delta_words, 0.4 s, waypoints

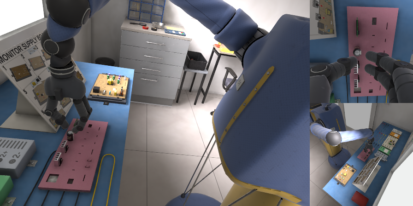R -200 440 494, 5 100 1, 100 -5 -1, 15, tips 0 -20 177, 15 18 178, -15 18 178. Camera 531, 9 53 84, 99 -17 0

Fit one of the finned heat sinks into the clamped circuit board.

R left 9 down 11 near 84 ccw 3 open 1t500500500i500501500m500501501
